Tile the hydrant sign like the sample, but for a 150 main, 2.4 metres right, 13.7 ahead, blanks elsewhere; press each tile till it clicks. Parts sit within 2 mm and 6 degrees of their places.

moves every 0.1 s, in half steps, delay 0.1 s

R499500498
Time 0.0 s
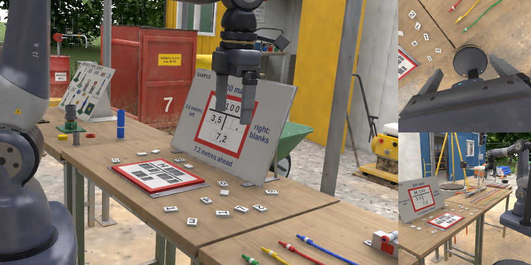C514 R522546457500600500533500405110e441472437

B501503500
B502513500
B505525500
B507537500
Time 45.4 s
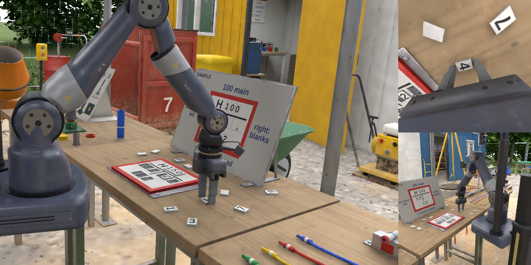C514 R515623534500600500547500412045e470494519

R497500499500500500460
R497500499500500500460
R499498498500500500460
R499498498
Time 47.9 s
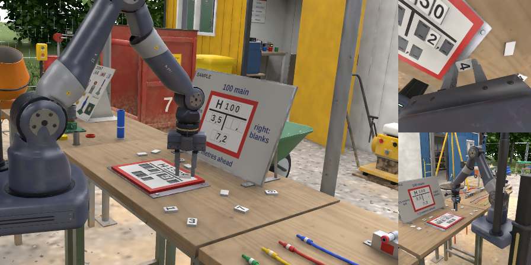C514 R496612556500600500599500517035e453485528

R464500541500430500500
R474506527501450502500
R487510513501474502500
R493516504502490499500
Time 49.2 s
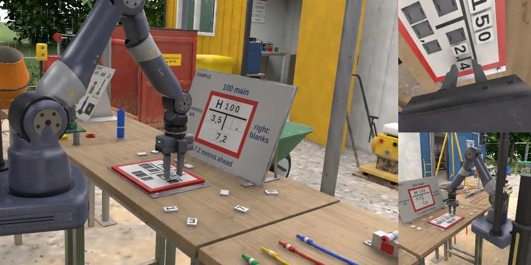C514 R489617563500600500580500559035e454488534

R501514497
R499514498
R499516498
R499516498
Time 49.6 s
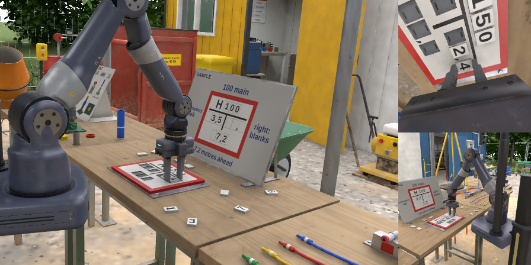C514 R489620563500600500580500559035e455489536

R499524498
R499530498
R499532498
hold
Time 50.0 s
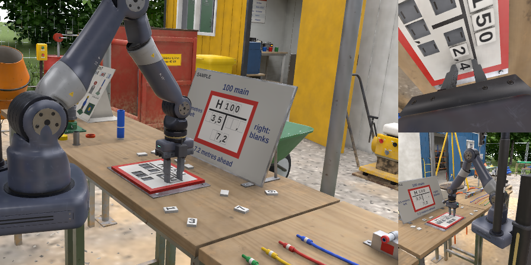C514 R490621563500600500580500559035e456490536

hold
hold
R499512498
R499500498500500500510
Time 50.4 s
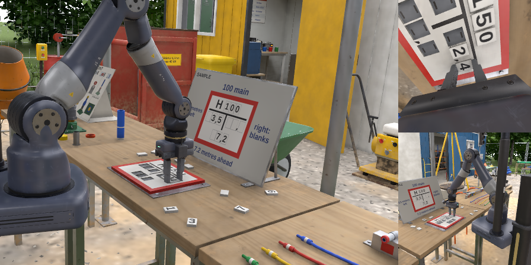C514 R490621563500600500580500559035e456490536

R499496498
hold
hold
hold
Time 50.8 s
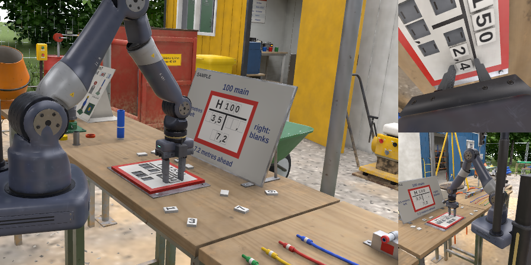C514 R489620563500600500580500559045e455489535

hold
R499482498
R500466496
R499464475500504500500
R501470451500510500500
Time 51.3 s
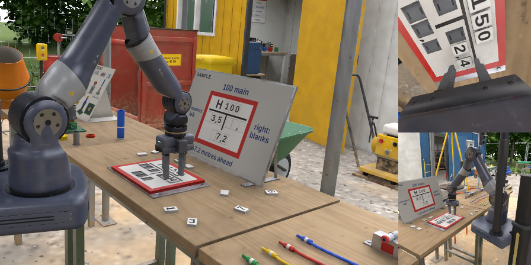C514 R490615562500600500581500559045e452486532

R501478416500516500500
R503486389500520500500
R502492375500524500500
R503498372500524500500
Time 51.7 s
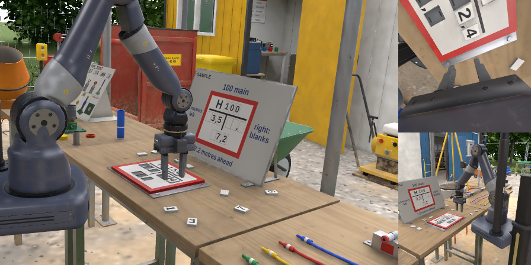C514 R490612540500600500589499546045e451481519

R502500380500522500500
R502502394500520500500
R500508426498514501500
R500514458498508501500
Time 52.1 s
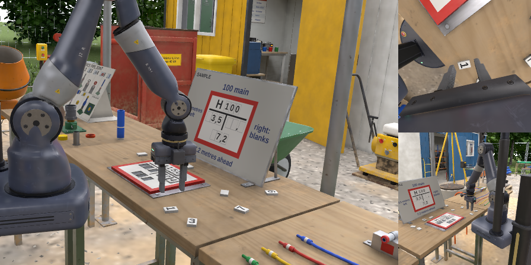C514 R490612518500600501594500533045e451479509

R501520483
R501522495
R502518499
R500514500
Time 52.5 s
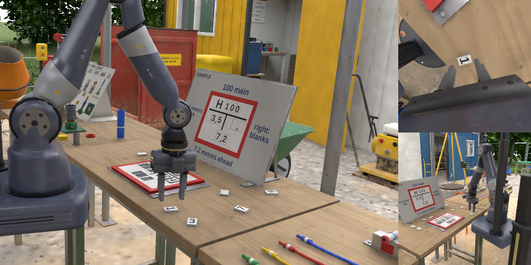C514 R491617516500600500595500532045e455481508

hold
R499502498
hold
hold
R498514501500502500500
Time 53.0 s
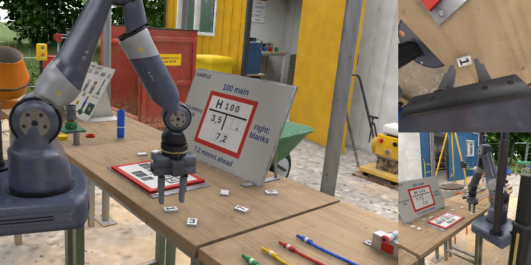C514 R491618516500600500595500532045e456482509

R498526501
R498526501499502498500
R497518499
hold
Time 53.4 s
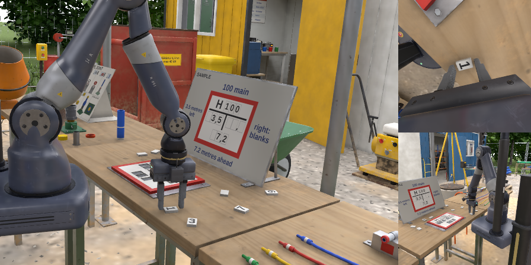C514 R490623516501600500595500530045e461485510

R499502498
hold
R500500500500500500460
R500498500500500500460
R499498498500500500460
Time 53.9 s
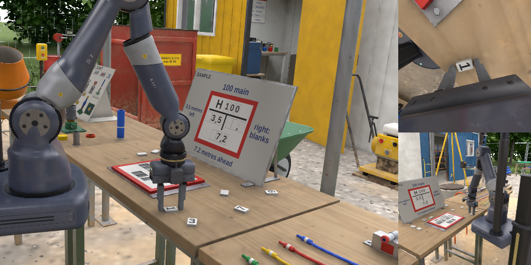C514 R490623516500600500595500530036e461485510

R499500498500500500464
hold
hold
hold
hold
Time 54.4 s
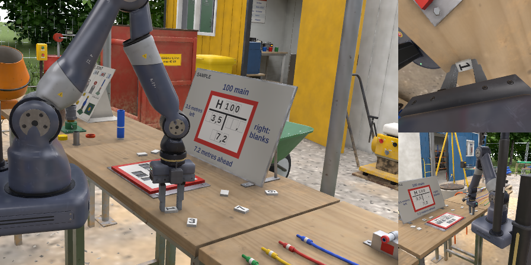C514 R490623516500600500595500530035e461485510

R500478500
R498456504
R490452518500498500500
R479462538500494500500
R466472567500490500500
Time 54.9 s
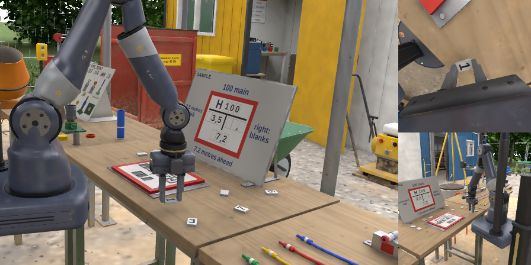C514 R489615519501600500595500531035e452480511

R454482591501486502500
R450492603501484502500
R447498606502484499500
R447500606502484499500
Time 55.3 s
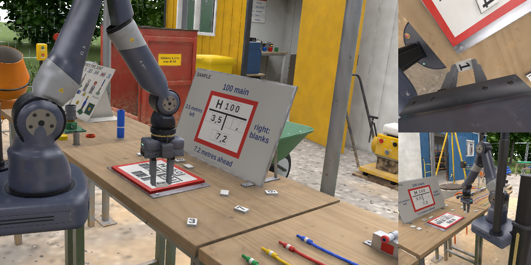C514 R479612539501600499591500541035e444478521

R447500606503484501500
R448500604501484502500
R450498603501484502500
R450500600501484502500
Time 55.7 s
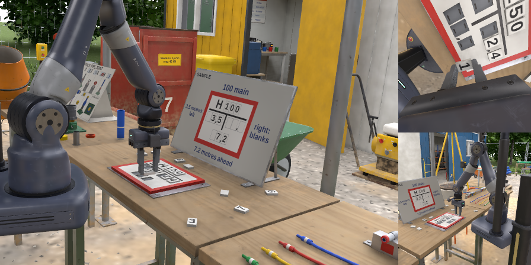C514 R468612561501600499586500552035e439480532

R455500588503486501500
R469504561503492501500
R483508534500496500500
R494516513500498500500
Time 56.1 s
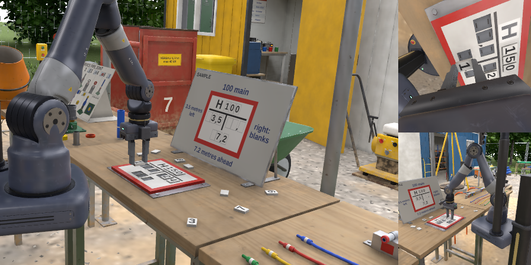C514 R460612577501600500581500559035e436482539

R499520503
R501518497
R501514497
hold
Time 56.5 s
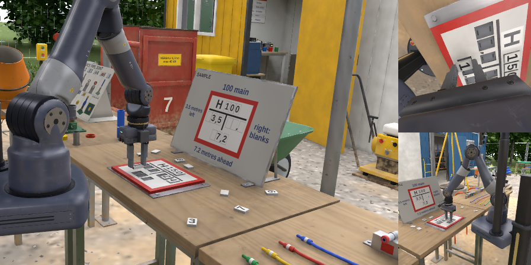C514 R459616578501600500581500559035e437484542

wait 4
R501500497
hold
R501498497
R501498497
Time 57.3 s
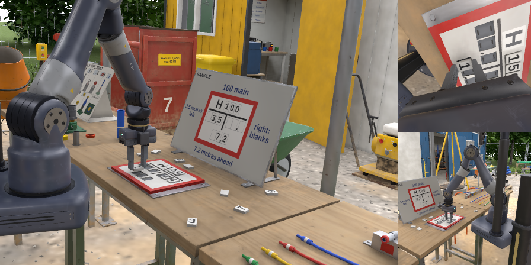C514 R460617578501600500581500559035e438485543

hold
R501500497
R501506497
R502512496501498502500
R502514496
R501514497
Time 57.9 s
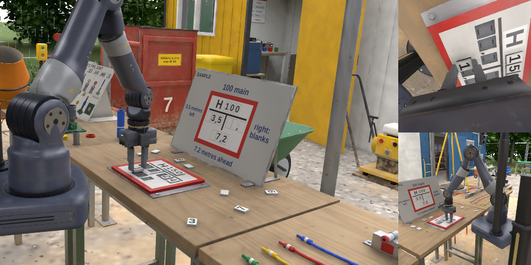C514 R460619578500600500580500560035e439486544

R499516498
R499518498
R501522497
R501528497
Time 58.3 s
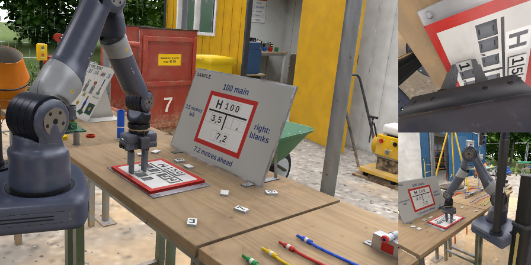C514 R460621578500600500580500560035e440487545

R501530497
hold
hold
R501512497
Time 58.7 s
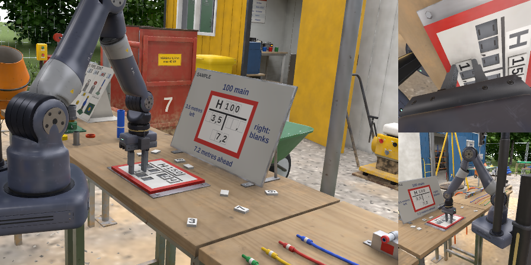C514 R460621578500600500580500560035e440487545

R501500497500500500510
R501496497
hold
hold
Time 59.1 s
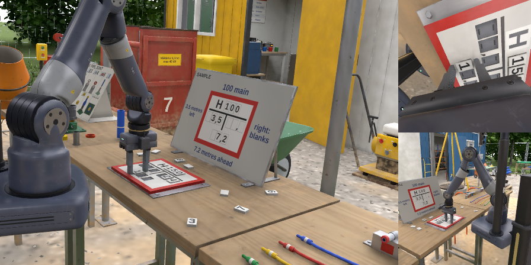C514 R460620578500600500580500560045e440487545

R499498498
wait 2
R499482498
R501466495500504500500
R512464477500518500500
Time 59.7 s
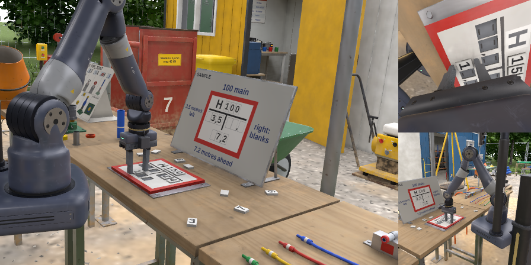C514 R460618578500600500580500560045e438484542

R524470455500536500500
R542478423500560500500
R557486400500580500500
R563492387500590500500
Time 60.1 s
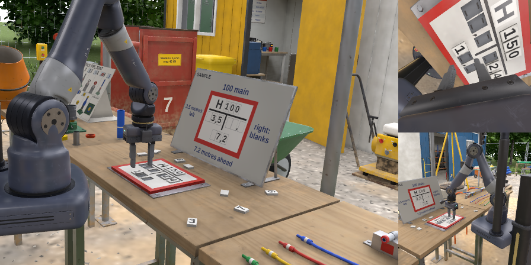C514 R467612566500600500596500529045e440480531

R565498384499596498500
R564500382499596498500
R565500384500594500500
R567500383500594500500
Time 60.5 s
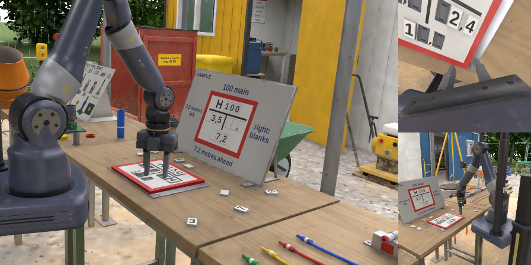C514 R481612542500600501592500460045e447479519

R565500384499594498500
R564500382499596498500
R564500385498592501500
R562500390498588501500
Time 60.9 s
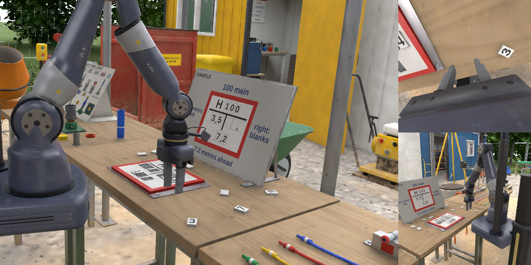C514 R495612517500600501543501410045e454480506

R554500404499578498500
R537506433499554498500
R521514462498530501500
R509520483498512501500
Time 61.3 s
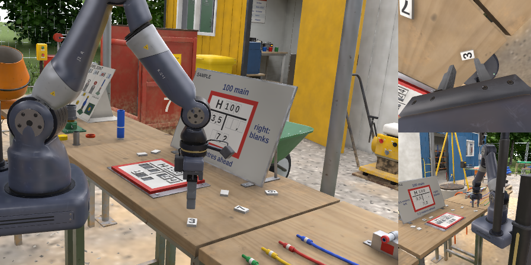C514 R505613500500600501496501400045e459483499

R504520495499504498500
R500518500
R498514501
R500508500
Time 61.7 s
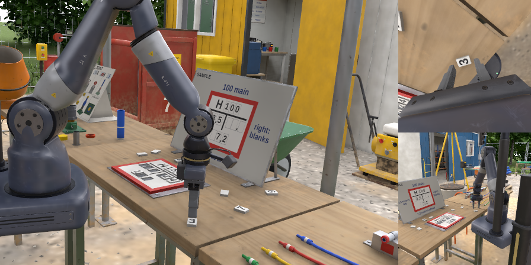C514 R506617499501600501492501400045e463485499

hold
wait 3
R497500499
R497500502
hold
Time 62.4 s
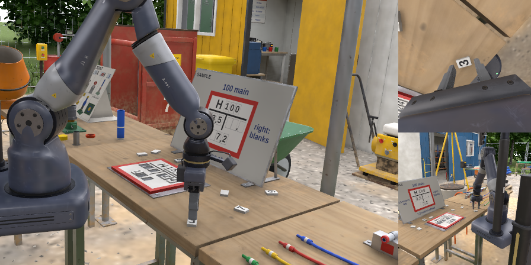C514 R505618499501600501492501400045e463485499

hold
hold
R498514501
R497528502500498500500
R498526501
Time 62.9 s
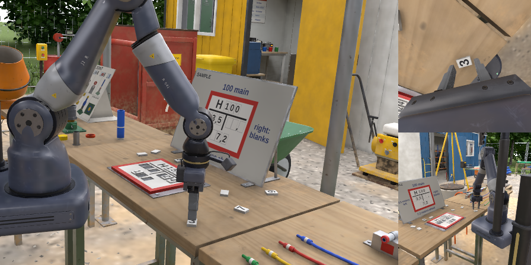C514 R505620499501600501492501400045e465487499

R500518500
R500508500
hold
hold
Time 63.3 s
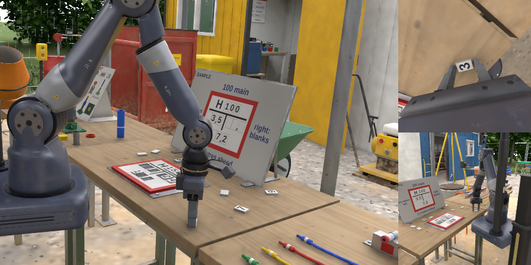C514 R505623499501600501493501400045e467488499

R499498498500500500460
R499498498500500500460
R500500500500500500460
R498500501500500500490
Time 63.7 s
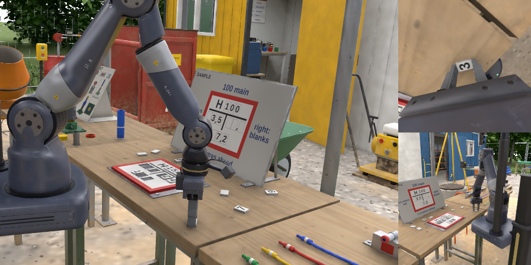C514 R505623499501600500493501400035e467488499

R498500501500500500490
R499500498500500500490
hold
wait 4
R498478501
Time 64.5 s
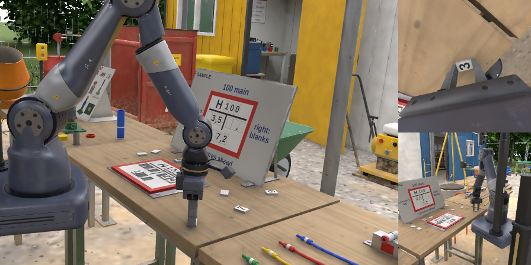C514 R505623499501600501493501400035e467488499

R498456504500502500500
R488452519500506500500
R477460539500514500500
R461472568500524500500
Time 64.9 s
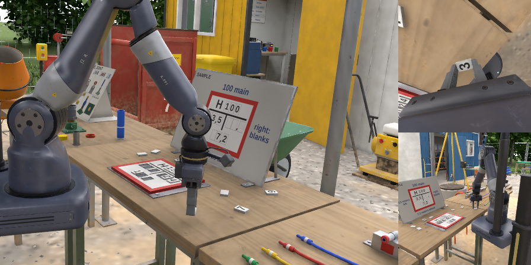C514 R503614504501600500488500401035e459483502

R450482591500530500500
R442492605500534500500
R438498607502536499500
R440500606503536501500
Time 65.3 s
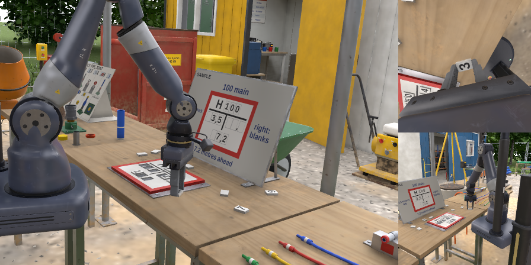C514 R491612525501600499464500407035e451479512

R441500608503536501500
R442500605501534502500
R440500606502536499500
R442500605502536499500
